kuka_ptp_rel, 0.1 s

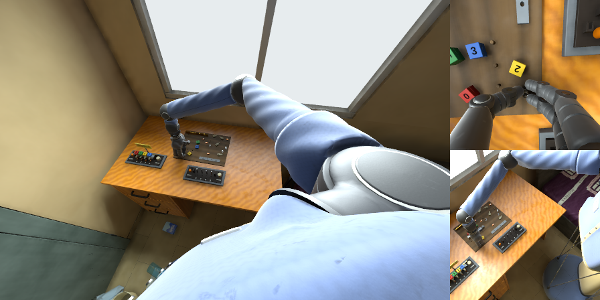R joints 75 21 -104 75 -67 -9 10, 825 -91 787, 0 0 -100, -68 73 0, 3, tips 0 -14 177, 15 9 178, -15 14 178. Torso joints 858. Base. Head -30 53. Camera 124 -42 1665, 52 -30 -80, -50 -87 0

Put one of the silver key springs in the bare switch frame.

GRIP(0.0)
